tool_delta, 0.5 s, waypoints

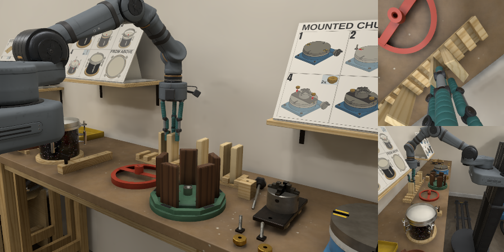R -56 298 1154, -1 100 0, -80 0 59, 28. Base. Camera 414, 0 22 98, 100 -1 0

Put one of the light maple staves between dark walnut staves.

R515489444500500499490 B500501500
